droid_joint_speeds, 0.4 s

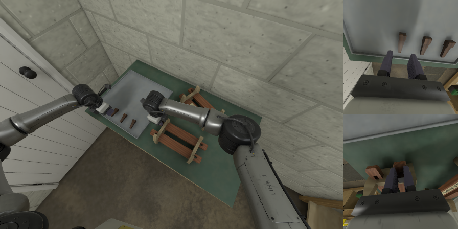R joints 71 -8 -96 71 -106 86 6, 464 141 73, -2 -9 -100, 96 -27 1, 17. L joints 34 71 -52 104 -111 71 10, 449 440 73, 12 -5 -99, -34 -94 1, 38. Torso joints 623. Base. Head 15 64. Camera 220 16 701, 42 11 -90, 25 -97 0

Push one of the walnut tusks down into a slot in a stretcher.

[-0.01, 0.00, -0.01, 0.00, 0.00, -0.01, 0.00, 1.00, -0.03, -0.04, -0.02, -0.04, -0.05, -0.06, 0.00, 0.60, 0.001, 0.000, 0.000, 0.000, 0.00, 0.00]
